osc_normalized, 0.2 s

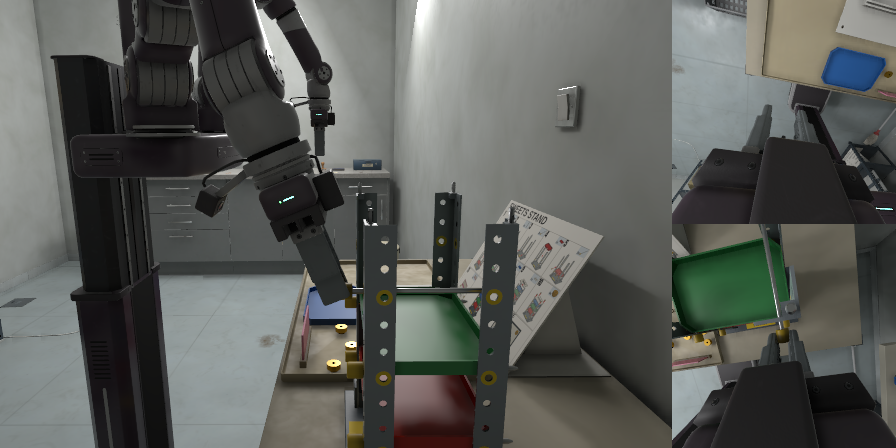R 379 -591 285, 37 0 -93, 0 -100 0, 16. L 330 330 387, 0 0 -100, 1 -100 0, 34. Base. Camera 386 -1042 444, -1 98 -20, 100 0 -1

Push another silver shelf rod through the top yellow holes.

[0.009, 0.001, 0.001, 0.000, 0.000, 0.000, 1.00, 0.000, 0.000, 0.000, 0.000, 0.000, 0.000, 0.27, 0.000, 0.000, 0.000]
